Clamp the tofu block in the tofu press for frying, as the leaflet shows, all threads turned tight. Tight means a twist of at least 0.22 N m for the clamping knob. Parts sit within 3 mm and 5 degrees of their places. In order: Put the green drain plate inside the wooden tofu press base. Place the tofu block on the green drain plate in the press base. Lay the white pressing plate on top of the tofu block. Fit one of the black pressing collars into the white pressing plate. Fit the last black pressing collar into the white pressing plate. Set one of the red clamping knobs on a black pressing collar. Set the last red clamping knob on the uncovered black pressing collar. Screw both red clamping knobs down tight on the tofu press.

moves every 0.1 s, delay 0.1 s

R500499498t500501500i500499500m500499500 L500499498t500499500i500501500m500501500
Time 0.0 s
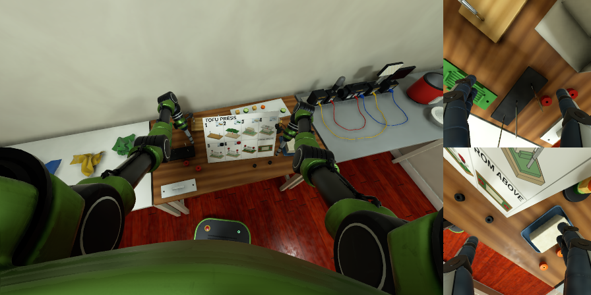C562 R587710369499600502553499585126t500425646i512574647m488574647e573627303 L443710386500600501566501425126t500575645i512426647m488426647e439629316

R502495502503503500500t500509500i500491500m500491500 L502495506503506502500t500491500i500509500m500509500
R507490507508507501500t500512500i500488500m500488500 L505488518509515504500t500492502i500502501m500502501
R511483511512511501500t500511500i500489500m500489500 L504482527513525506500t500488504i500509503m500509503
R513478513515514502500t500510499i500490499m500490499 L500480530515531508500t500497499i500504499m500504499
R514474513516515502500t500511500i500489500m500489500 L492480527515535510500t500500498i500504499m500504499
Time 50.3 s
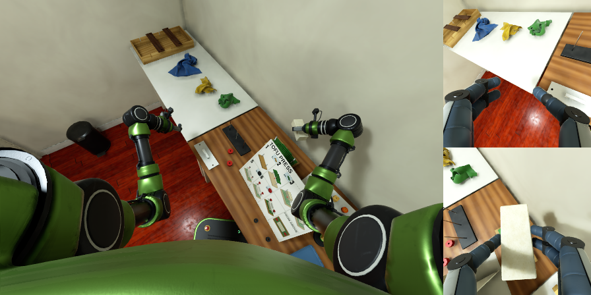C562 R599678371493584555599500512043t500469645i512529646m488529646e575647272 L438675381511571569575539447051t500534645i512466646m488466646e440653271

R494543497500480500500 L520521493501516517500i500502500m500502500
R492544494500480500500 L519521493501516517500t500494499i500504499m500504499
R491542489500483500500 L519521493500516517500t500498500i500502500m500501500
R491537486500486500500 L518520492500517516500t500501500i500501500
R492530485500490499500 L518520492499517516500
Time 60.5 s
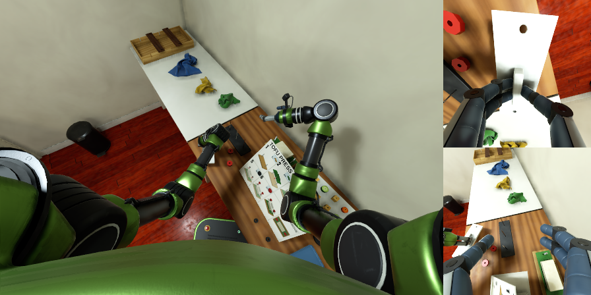C562 R555649374471568567592500539076t500453645i512546646m488545646e564650270 L479715369501597524400500504008t500513644i512487646m488487646e458651277

L507484504501522500500
L508483505501522500500
L508483505501522500500
L508483505500522500500
L508483504500523500500
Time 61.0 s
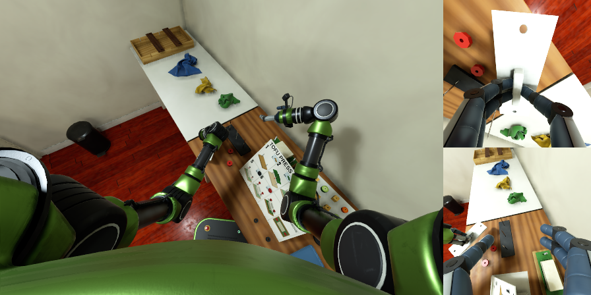C562 R555649374471568567592500539076t500453645i512546646m488545646e564650270 L483708372509597523407500537008t500513644i512487646m488487646e456652274

L508483504500523500500t500483492m500516493
L509483504500522500500
L509483504501522500500
L509483504501522499500
L509484503500522499500
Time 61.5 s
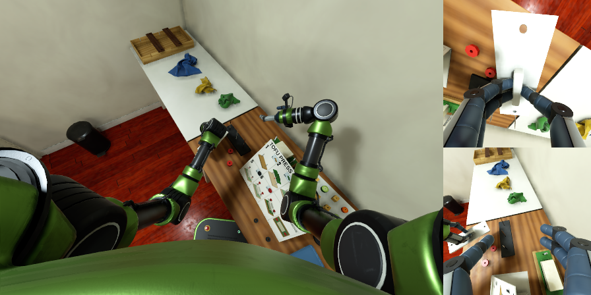C562 R555649374472568567592500539076t500453645i512546646m488545646e564650270 L487701374516597518426500567008t500513644i512487646m488488646e455652273

L509484504500522500500
L510484504500522500500
L510485504501522500500
L511486503501522499500
L511487503500522499500
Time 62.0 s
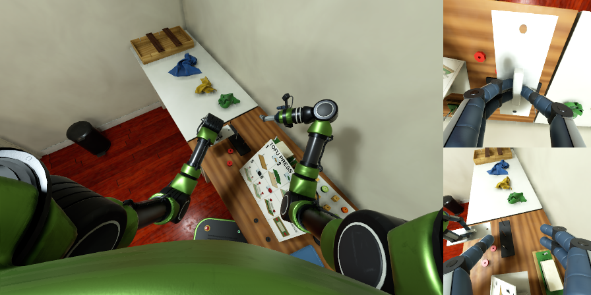C562 R555649374472568567592500539076t500453645i512546646m488545646e564650270 L492694376521597511453500588008t500513644i512487646m488488646e455652275

L511487503500521500500
L510489503500520500500
L509491502500518500500
L507493501500514499500
L505495500500508499500
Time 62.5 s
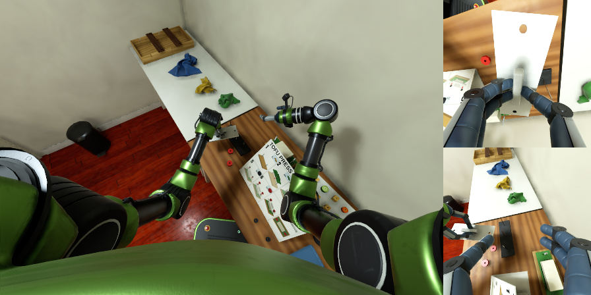C562 R555649374472568567592500539076t500453645i512546646m488545646e564650270 L497690377524597504483500598008t500513644i512487646m488488646e455651278

hold
L500498499500501500500
hold
hold
hold
B502502495
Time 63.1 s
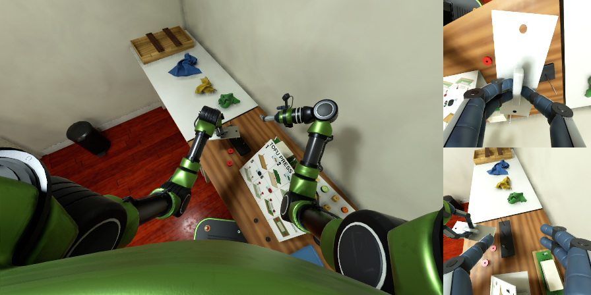C562 R555649374472568567592500539076t500453645i512546646m488545646e564650270 L498689377524597503488500599008t500513644i512487646m488488646e456651279

B504506485
B508510474
B511514464
B514517455
B516520446
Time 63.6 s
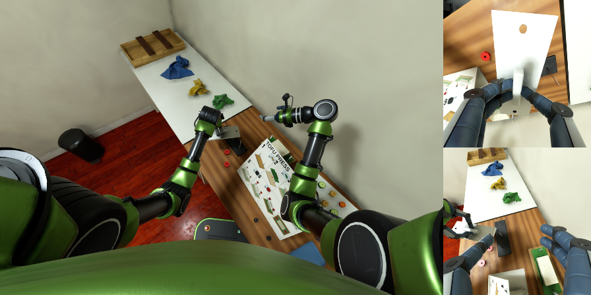C562 R555649375471568567592500539076t500453645i512546646m488545646e563650270 L498689378524597503488500599008t500513644i512487646m488488646e455650281

B519523438
B521525432
B523526427
B524527423
B525529421
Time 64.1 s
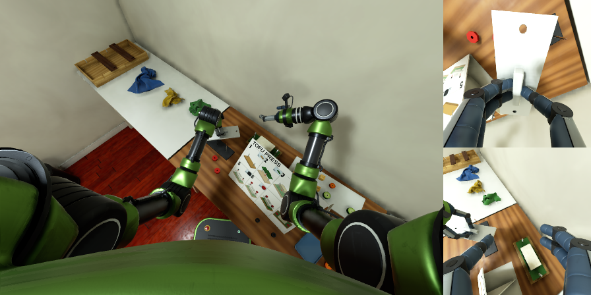C562 R555649375472568567592500539076t500453645i512546646m488545646e564650270 L498689378524597503488500599008t500513644i512487646m488488646e456650282

B525529420
B525529421
B525528423
B523527427
B521524432
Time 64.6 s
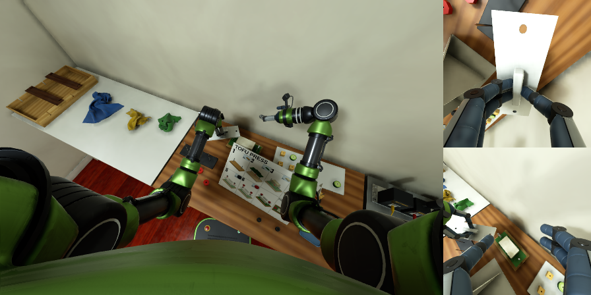C562 R555649374472568567592500539076t500453645i512546646m488545646e564650269 L498689377524597503488500599008t500513644i512487646m488488646e456650281

B519522438
B517520446
B514517454
B511513464
R500499498 B508510474
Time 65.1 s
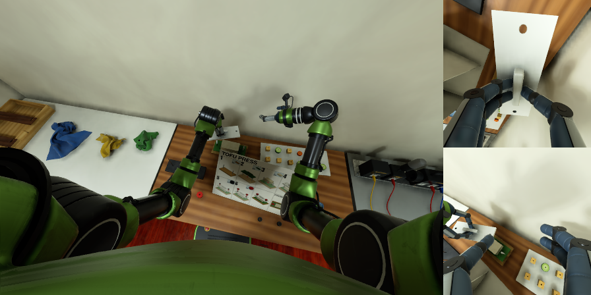C562 R555649374471568567592500539076t500453645i512546646m488545646e564650269 L498689377524597503488500599008t500513644i512487646m488488646e456651279

B504506485
hold
hold
hold
Lm500517492
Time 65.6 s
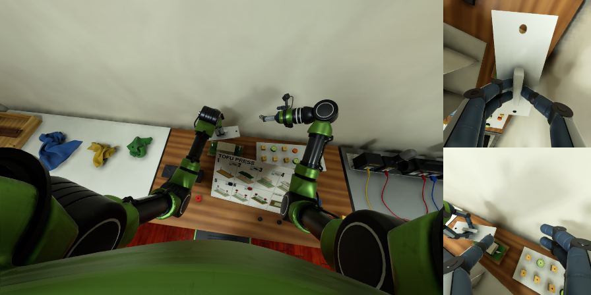C562 R555649374472568567592500539076t500453645i512546646m488545646e564650270 L498689377524597503488500599008t500513644i512487646m488488646e456651279

hold
hold
hold
hold
hold
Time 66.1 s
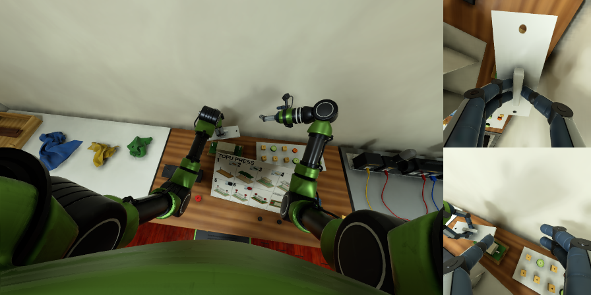C562 R555649374472568567592500539076t500453645i512546646m488545646e564650270 L498689377524597503488500599008t500513644i512487646m488488646e456650279

R500480498t500502500i500498500m500498500 L498506489500505500500
R500463499t500510500i500489500m500489500 L496513480501510500500
R499454499501500498500t500512500i500487500m500488500 L493521472501515500500
R499461497503499495500t500501500i500499500m500499500 L493523469501516500500
R500482494506498490500t500507499i500495500m500495500 L493523470500515499500
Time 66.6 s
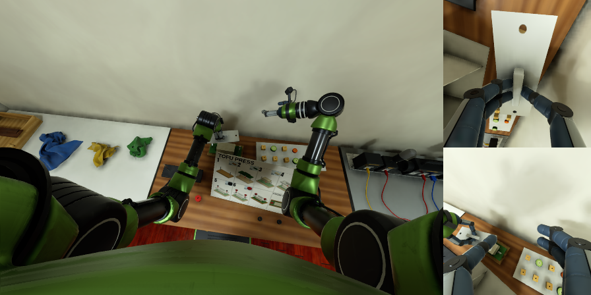C562 R555637374472568568592499539058t500462646i512537646m488536646e565647276 L496694371524597500500500600008t500513644i512487646m488488646e452653271

R501505492509497485500t500504500 L494520474500513499500
R502520490510496481500t500508499i500494500m500494500 L496517480500511499500
R504524489510495480500t500514497i500488498m500488498 L498513485500508500500
R505523488509494479500t500503500i500498500m500498500 L499508491
R505522488508493479500t500497501m500501501
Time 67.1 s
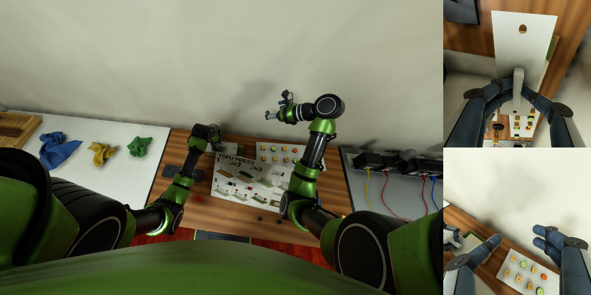C562 R557641371485564575586471542041t500472644i512530646m488529646e562651268 L495703361525597496518499598008t500513644i512487646m488488646e449654264

R506521487507493479500i500504501
R507519487507492479500
R507518486506492478500
R507516485504491478500
R508515484503491478500
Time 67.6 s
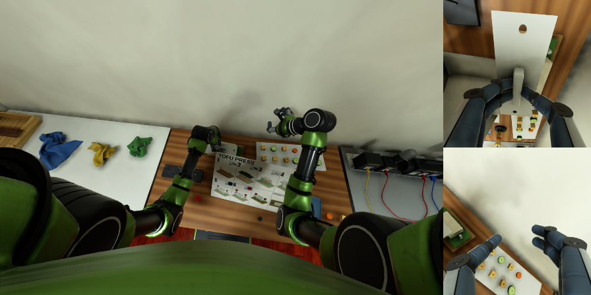C562 R560650366496558581565440547049t500466645i512532646m488532647e558654257 L495703361524597496518500598008t500513644i512487646m488488646e449655264

R509514484502491479500
R509512484502490479500
R510511484501490479500
R510509483500489479500
R510508483499489479500
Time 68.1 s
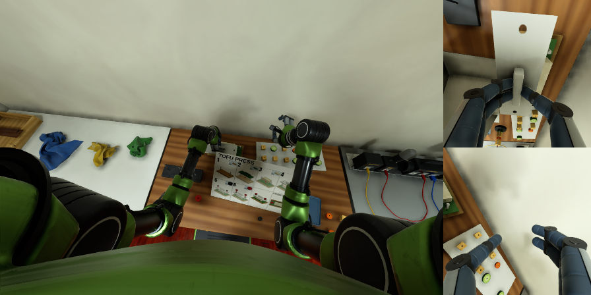C562 R565656360502556583534422552049t500466645i512532646m488532647e556655248 L495703361525597496518500598008t500513644i512487646m488488646e449654264

R510507482499489480500
R511505482498489480500
R511504481497488480500
R511503481496488480500
R511502480496488480500
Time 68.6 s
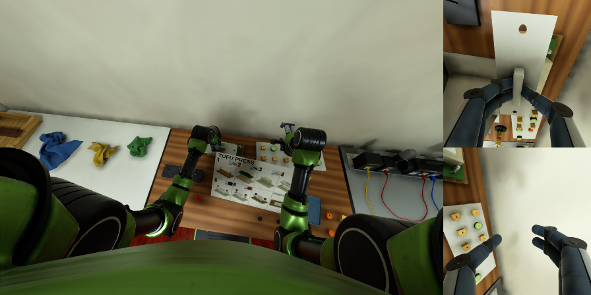C562 R570659352504557582498418557049t500466645i512532646m488532647e555656242 L495703361525597496518500598008t500513644i512487646m488488646e449654264

R511501480495488481500
R510499479495488481500
R510499478494488481500 Lt500484493
R510498477493487482500
R510498476491487482500
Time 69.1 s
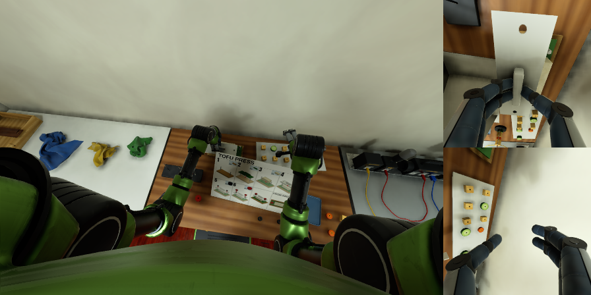C562 R575660343507562578464429560049t500466645i512532646m488532647e554656235 L495703361525597496518500598008t500513644i512487646m488488646e449654264

R509498475490487483500
R508499473490487483500
R507500471489487485500
R506501469487487485500
R505504466486488487500
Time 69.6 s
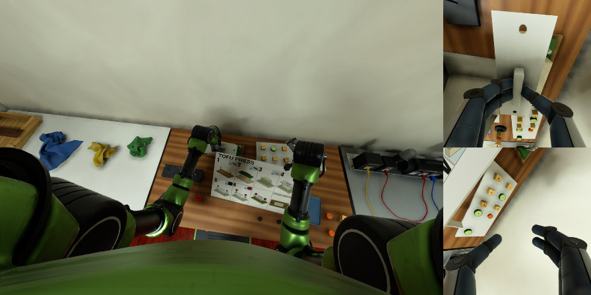C562 R579660331508572569435451559049t500466645i512532646m488532647e553655229 L495703361525597496518500598008t500513644i512487646m488488646e449654264

R504508463485488488500
R502513459483488490500
R500518456482488492500
R498523453481488494500
R497528451480488495500
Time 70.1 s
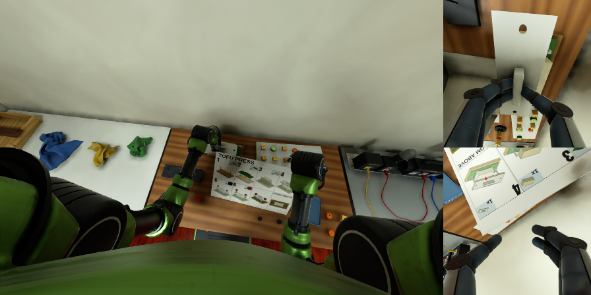C562 R580665313509586551418477553049t500466645i512532646m488532647e552653217 L495703361525597496518500598008t500513644i512487646m488488646e449654265

R496531448480488496500
R495533446480487498500
R494533444481486499500
R494534443482486500500
R493534444482485501500
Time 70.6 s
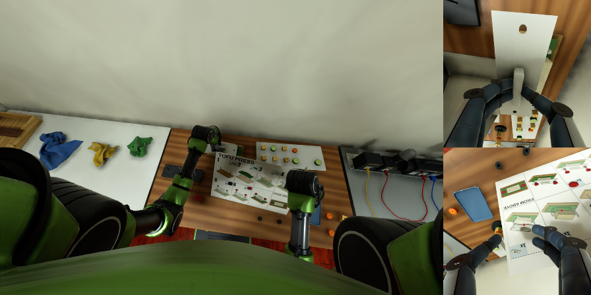C562 R578680289506597524408496539049t500466645i512532646m488532647e550646198 L495703361525597496518500598008t500513644i512487646m488488646e449654265

R493534447483485502500
R494535455485487503500
R495538465488489502500
R497544479493493501500
R499549490
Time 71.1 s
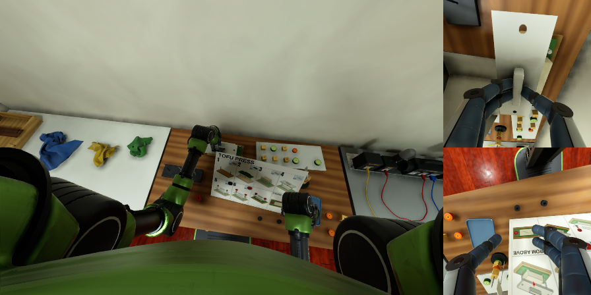C562 R575697269500600501402500520049t500466645i512532646m488532647e549638186 L495703361525597496518500598008t500513644i512487646m488488646e450654265

R500553497
R500553499
R499548500
R499539500
R499524499
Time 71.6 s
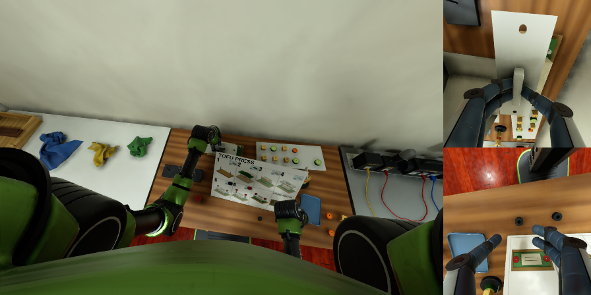C562 R575719268500600500402500519049t500466645i512532646m488532647e549640189 L495703361524597496518500598008t500513644i512487646m488488646e449654265

R500511499
hold
hold
hold
L510501511499501501500
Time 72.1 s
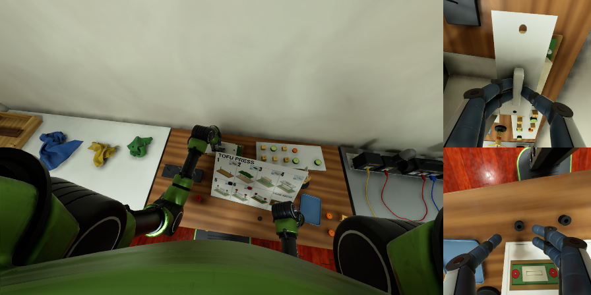C562 R575724268500600500402500519049t500466645i512532646m488532647e549641189 L495703361524597496518500598008t500513644i512487646m488488646e450654265

L521503523498502501500
L527504531498502501500
L525504528
L516505518
L507505507500500500500
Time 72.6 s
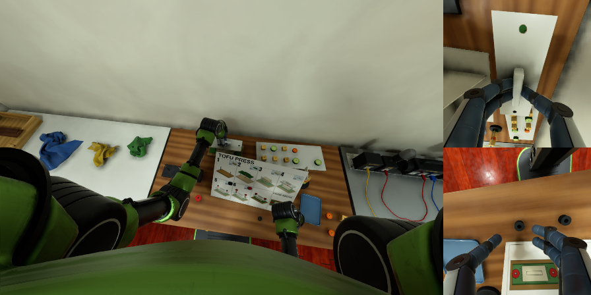C562 R575724267500600500402500519049t500466645i512532646m488532647e549641189 L504706372523597493520503598008t500513644i512487646m488488646e455651278

L501505500
L499504498
L499505498
L499505499
L499505500
